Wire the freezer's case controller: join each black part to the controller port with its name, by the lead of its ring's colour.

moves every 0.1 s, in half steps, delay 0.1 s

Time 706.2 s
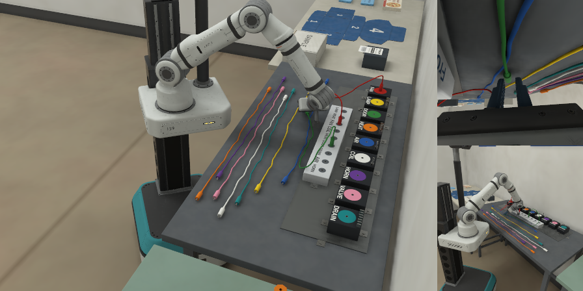C536 R594745643495568573400501493018e535640622

hold
hold
hold
hold
R498500501500500500509
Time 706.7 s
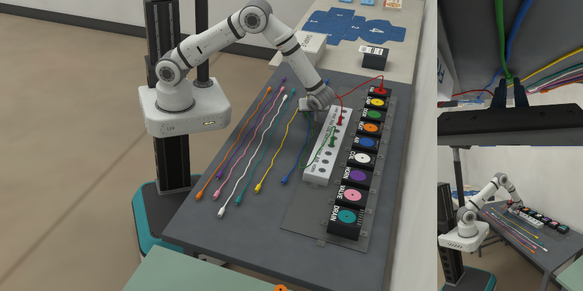C536 R594746644495568573400500493012e535640622

hold
hold
hold
hold
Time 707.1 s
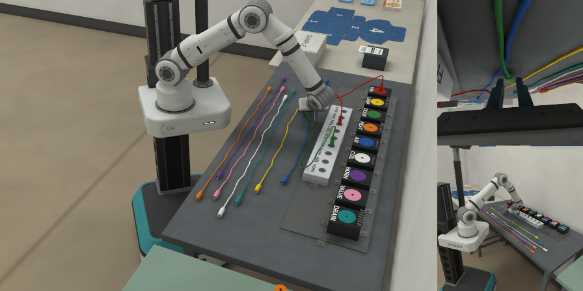C536 R593746644495568573400500493021e535640622

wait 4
R500504500
R500508500
R500508500
R500506500
hold
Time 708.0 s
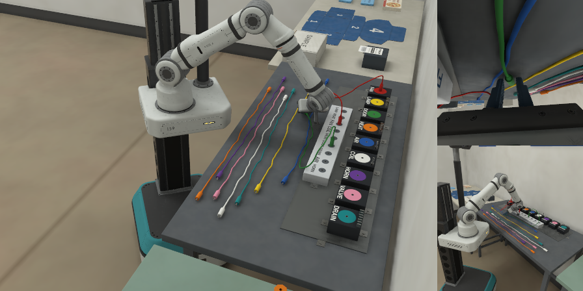C536 R593747644495568573400500493021e536640622

hold
hold
R500500500500500500479
hold
hold
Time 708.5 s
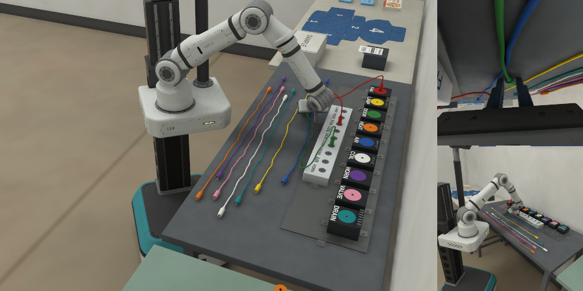C536 R593747644495568573400500493017e536641622

hold
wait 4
R498492496
R498482492
R494466485
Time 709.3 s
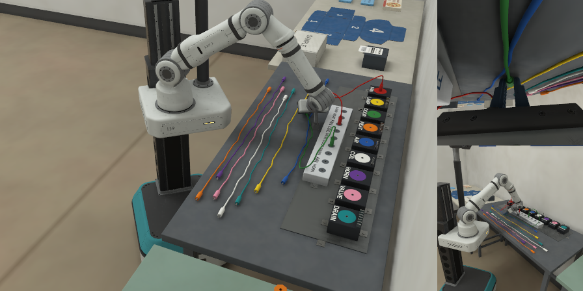C536 R593747643495568573400500493013e536640622

R492450477
R486428471
R485412467
R484396470497498499500
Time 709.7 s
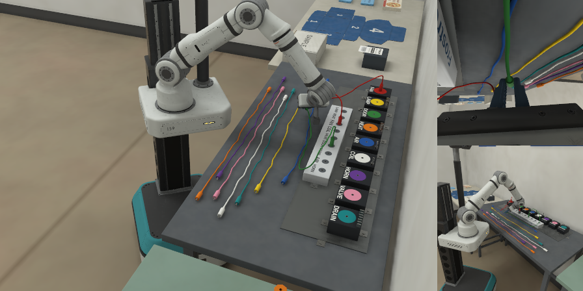C536 R592737639495568573400500493013e531635621

R490390474495498498500
R508398482486494499500
R528414489477492499500
R552438495461488496500
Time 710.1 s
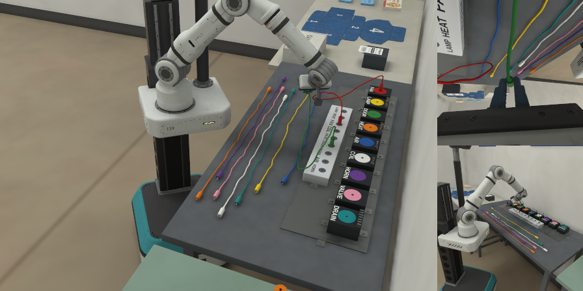C536 R590714633494572569400501491013e520625623

R570460494449484494500
R586480494439482488500
R596496493432480485500
R600500491429478482500
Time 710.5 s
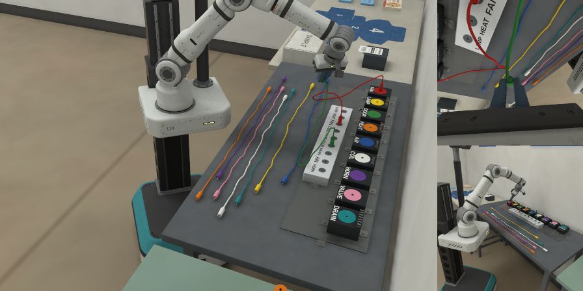C536 R604705631492592539402500480013e523624632

R602500490429478479500
R602500490429478475500
R601502488430478472500
R598506488435480472500
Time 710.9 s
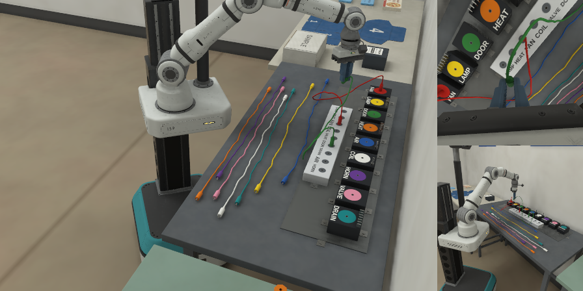C536 R625704629504599488406500465013e532630643

R595514487439480472500
R582530483450482475500
R567546481461486478500
R549564480473490485500
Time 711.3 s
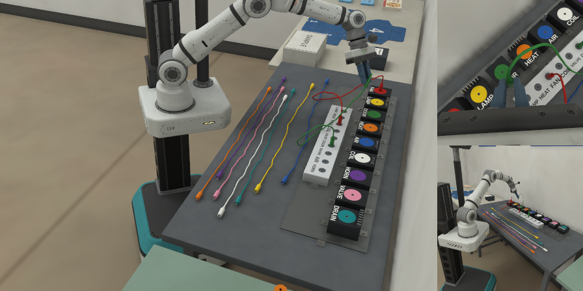C536 R645706626527582450412500453013e539638652

R534576479486494492500
R519572481494498497500
R509558484
R503538489
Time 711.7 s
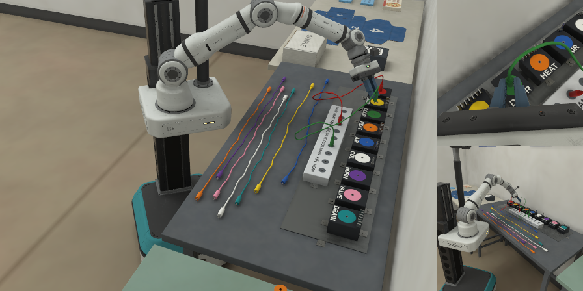C536 R653720622535572441414500449013e545648653

R501522493
R500510496
hold
R500500500
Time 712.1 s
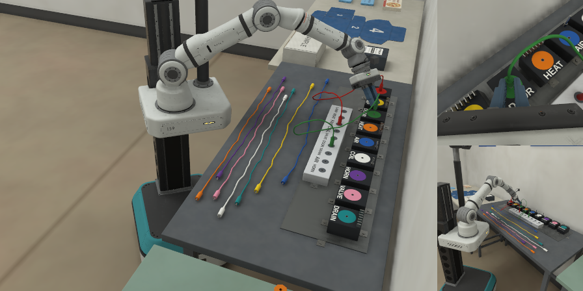C536 R654726621535572440414500449013e547650652

hold
R500500500
R500506500
R500512500
R502516499
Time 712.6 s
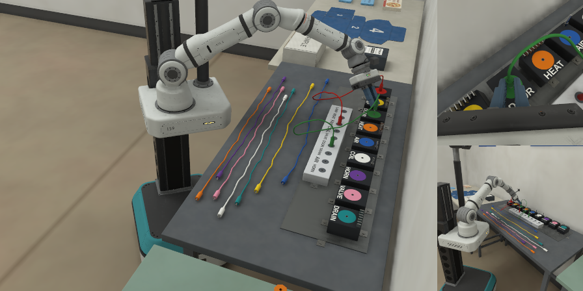C536 R654727621535572441414500449013e547651652

R502518499
R500520500
R500520500
R498522501
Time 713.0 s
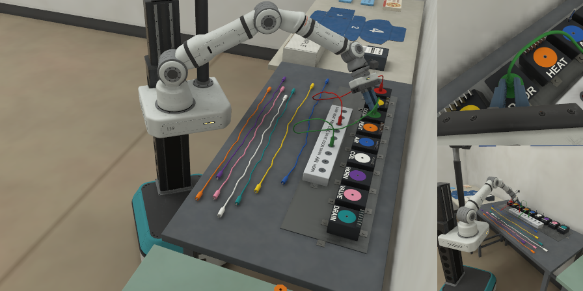C536 R654730621535572440414500449013e548652652

R500528500
R500530500
R500528500
R500526500
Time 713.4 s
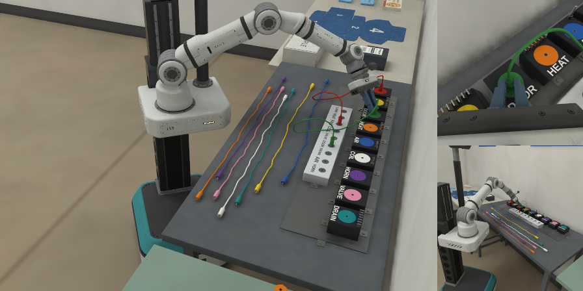C536 R654732621536571440414500449013e549653652

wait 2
R500520500
R500512500
R500504500
R500496500
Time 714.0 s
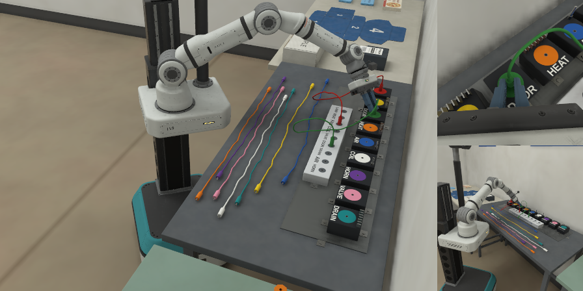C536 R654732621536571440414500449013e549653652

hold
R500494500
hold
hold
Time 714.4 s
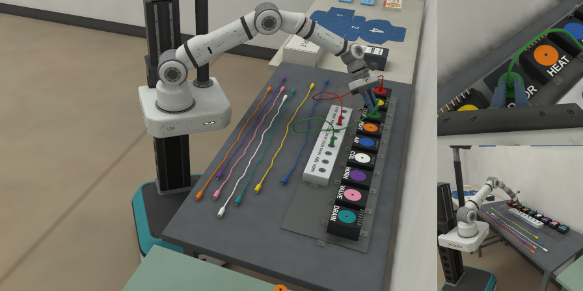C536 R654732621535573441414500449013e549653652

R500498500
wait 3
R500498500500500500517
hold
hold
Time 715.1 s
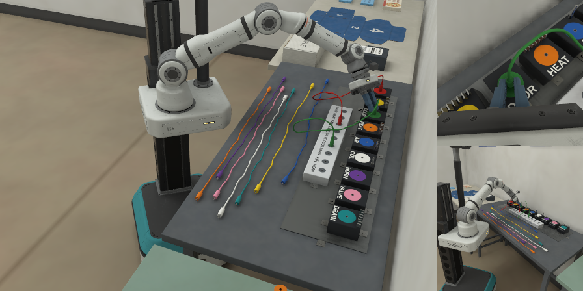C536 R654732620535573441414500449015e549653652

R498502501
hold
hold
R498496501
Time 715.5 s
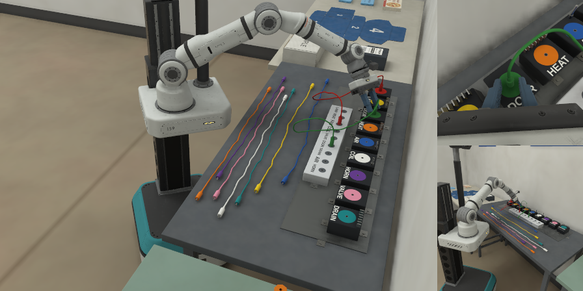C536 R654732621535573441414500449030e549653652

R497488506
R493476513
R486460521
R481444531
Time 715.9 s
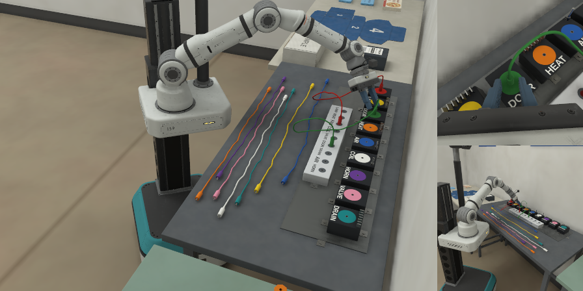C536 R653728622535573441414500449030e548651653

R470426541
R456420549504500503500
R440422553509500504500
R424434553514498508500
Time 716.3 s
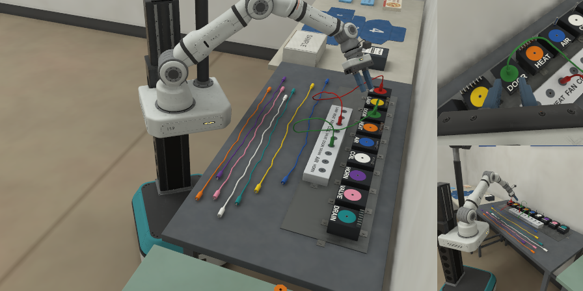C536 R646713632535574442414500449030e540640656

R408452548520496512500
R398470535525492516500
R399484512529482520500
R406492483529472523500
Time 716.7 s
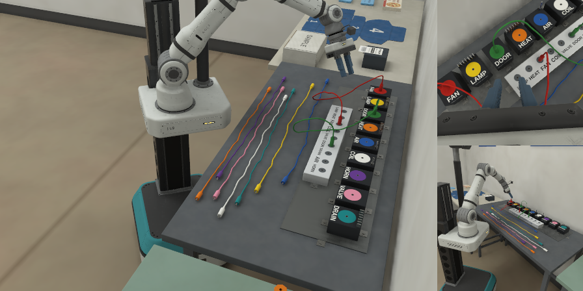C536 R626704641530585456417500444030e524624657

R419494451530462525500
R429496429529452528500
R439498410526444531500
R444500401523440533500
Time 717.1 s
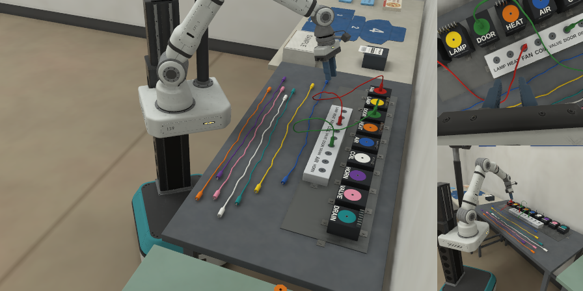C536 R609703630522596483438500422030e511614647

R444500398517440536500
R442500397514438538500
R442498397509436538500
R442498395506436540500
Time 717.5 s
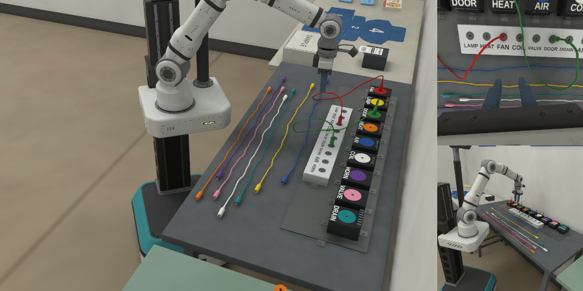C536 R597703608499600500478500402030e512616634

R442500395500438541500
R444506394493438542500
R444516394488436541500
R446530393484436538500
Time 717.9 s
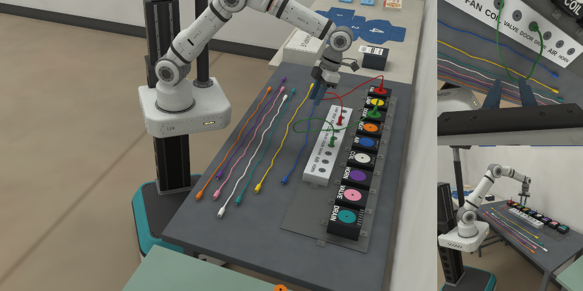C536 R584703585471595493524500403030e518623625

R446544393481436536500
R447560395478438535500
R450572400473440530500
R457582412473444526500
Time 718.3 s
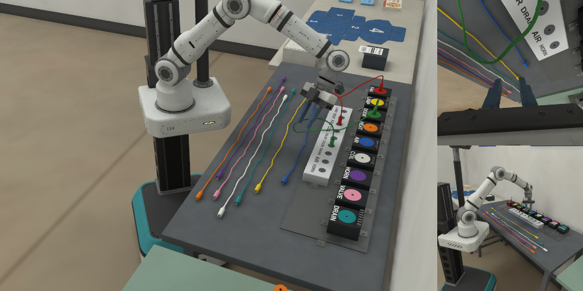C536 R573714563456583465564501423030e522627620

R466584430477452520500
R476580447482464512500
R486572466488476507500
R493556483492486502500
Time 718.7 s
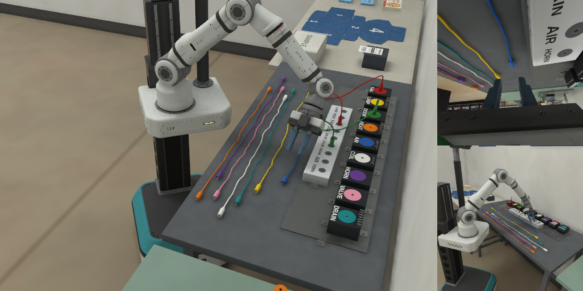C536 R566731548461570441584501445030e524631616

R499538494
R499522498
R500510500
hold
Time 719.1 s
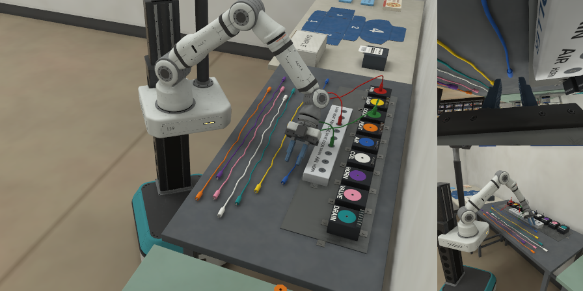C536 R565738547463568437586500449030e527634614

hold
R497502495500500500492
R491506484
R482512471500498500500
R477518462500496500500
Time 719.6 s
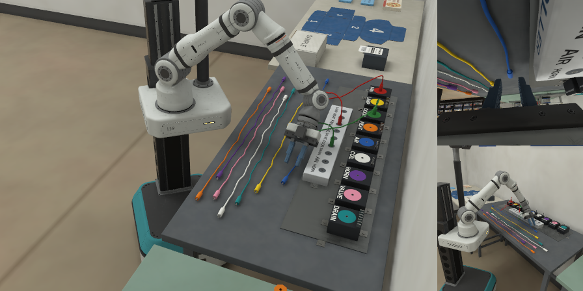C536 R564739546463568437586500449024e527635613

R475522463
R480522468
R486522478
R492520486
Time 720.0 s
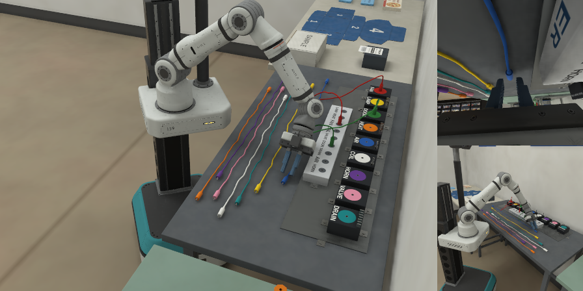C536 R560743538464568437587500450022e526637608

R496516493
R498510496
hold
hold
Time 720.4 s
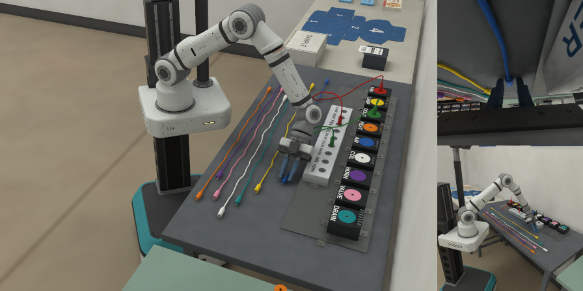C536 R559747536464568437587500450022e527639606

R500500500
hold
R500500500500498500479
hold
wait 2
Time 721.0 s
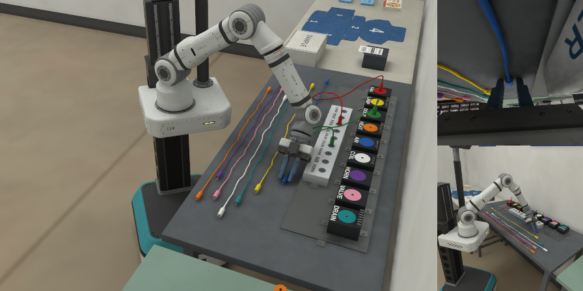C536 R559747536464568436587500451017e527639606

hold
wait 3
R500490500
R501478502500502500500
R504456503505504497500
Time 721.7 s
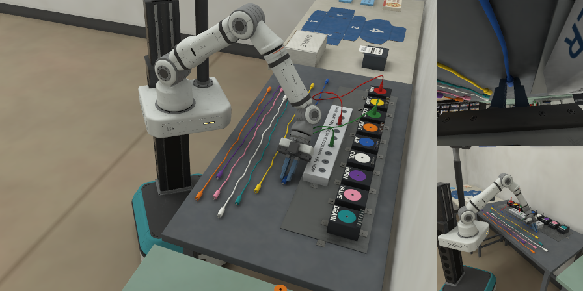C536 R559747536464568436587500451012e527638607

R509436504512508493500
R515412506522514486500
R521396509530520479500
R527394512537528471500
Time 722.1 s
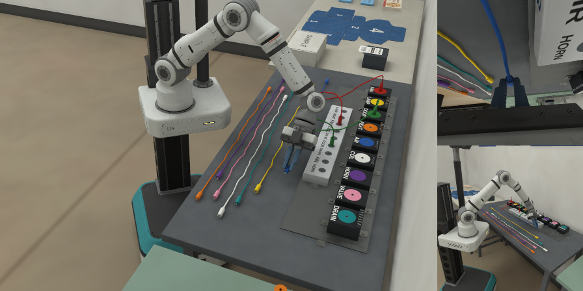C536 R560734537465576445584500446012e521631609

R534402516544532464500
R537422518548534458500
R540444519545534453500
R541470521543536449500
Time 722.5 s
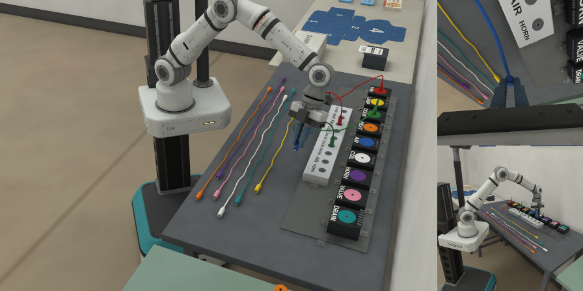C536 R567713540478595478570500429012e512625607

R543488520541538446500
R543498520536538441500
R543500520533538439500
R544502522529536441500
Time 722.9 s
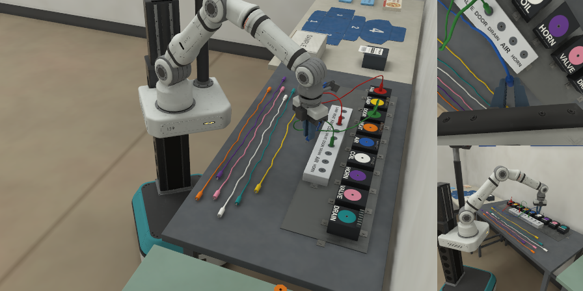C536 R576709545516598508549499413012e505623603

R543508520524534444500
R541526516517530452500
R534544513511524462500
R531566511507516476500
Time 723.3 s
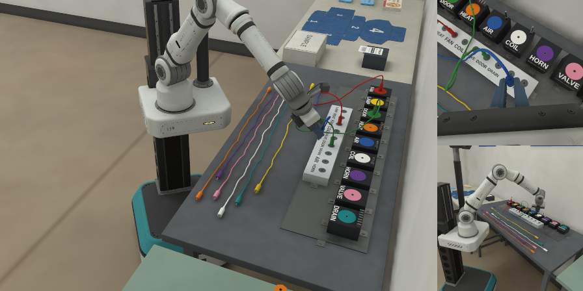C536 R586710549556581515527500404012e499621603

R529574507503510485500
R524568507
R516556505
R509538504
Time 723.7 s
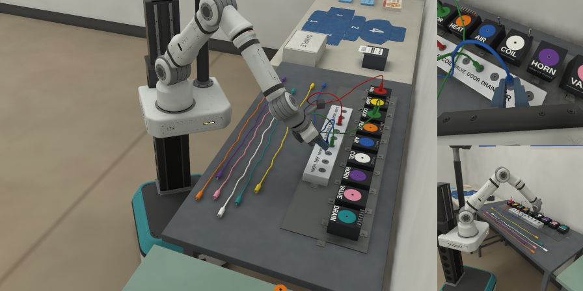C536 R592724550568572513519500402012e504626598

R506522503
R504508503
hold
R500500500
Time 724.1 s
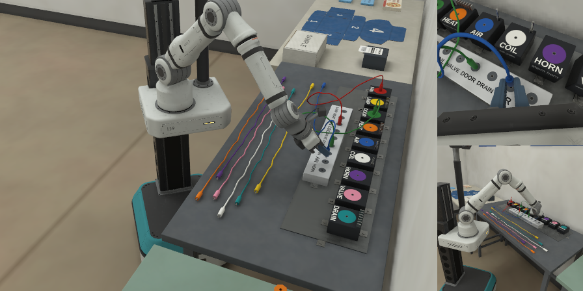C536 R594730551568573513519500402012e507629597

hold
hold
R498506501
R498512501
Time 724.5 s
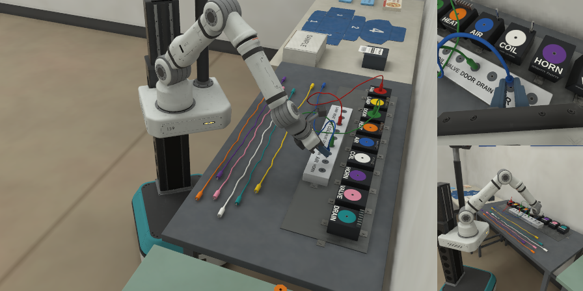C536 R594730551568573513519500402012e507629597

R500518500
R500520500
R498520501
R498520501
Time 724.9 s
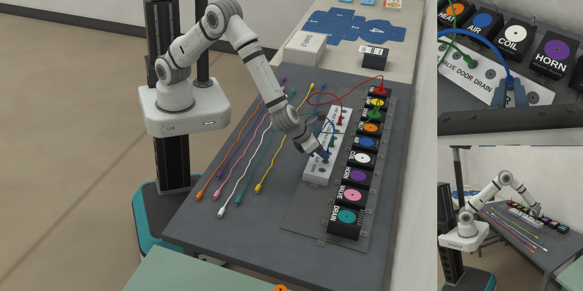C536 R594734551568573513519500402012e508630595

R498524501
R500530500
R500532500
R500532500
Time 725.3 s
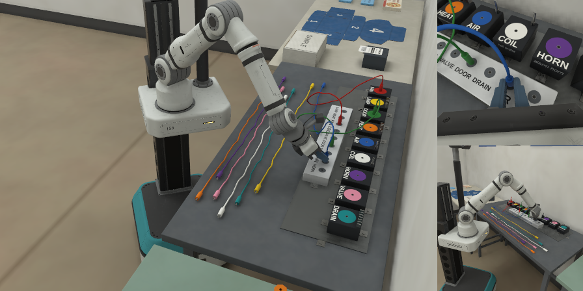C536 R594736551569571513519499402012e508632594

hold
hold
R500520500
R500512500
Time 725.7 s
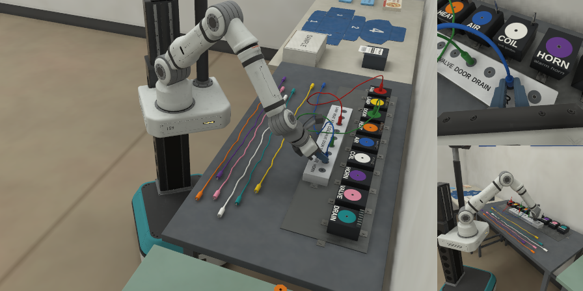C536 R594736551570571513519499402012e509632594

R500504500
R500498500
R500496500
hold
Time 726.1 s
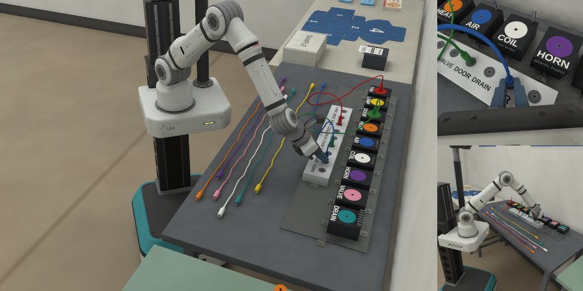C536 R594736551568572513519500402012e508632594

hold
R500496500500500500517
hold
hold
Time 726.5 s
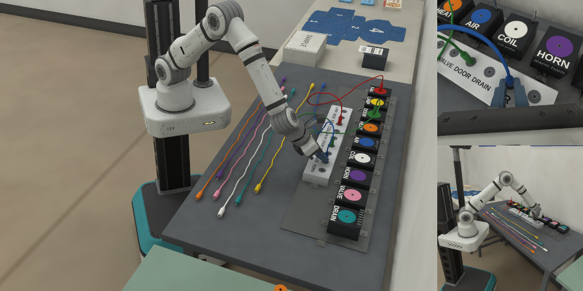C536 R594736551567573513519500402016e508631595

hold
hold
hold
R498496501
R493490499
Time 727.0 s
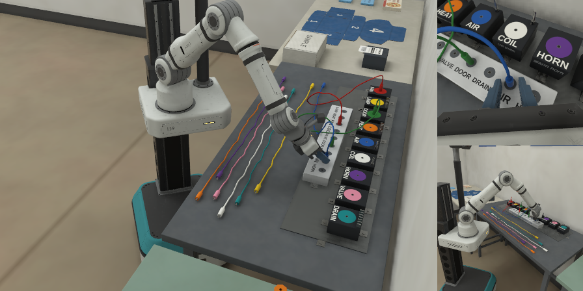C536 R594736551568573513519500402029e508631595

R485476497
R475460496
R462440493
R452422492
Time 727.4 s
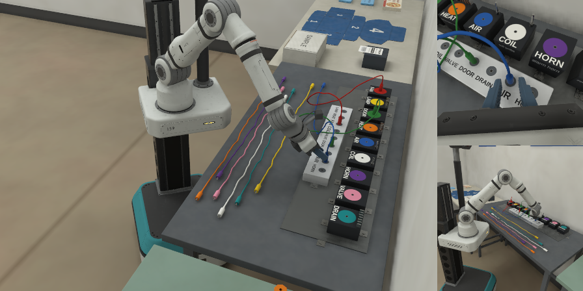C536 R591731551568573513519500402029e505628596

R453412501499504503500
R460414515499512507500
R474428535499518514500
R488444552500524521500
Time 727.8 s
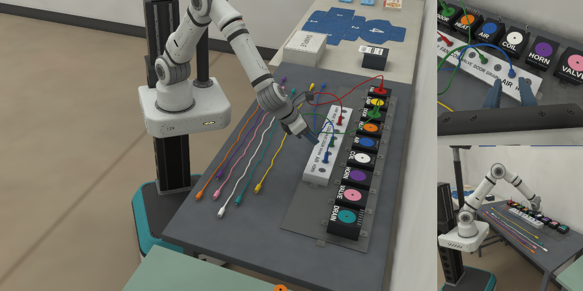C536 R581714551566574510515500401029e495617605

R501464565500530525500
R514480576501534527500
R522490582502536529500
R524494585505538529500
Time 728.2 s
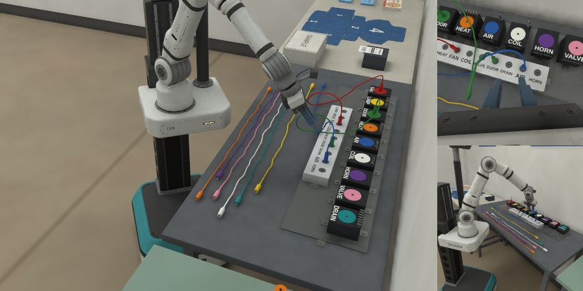C536 R580705564553585497494500400029e491609621

R524494590507540530500
R526494598511544533500
R528496605515548535500
R531496615520552537500
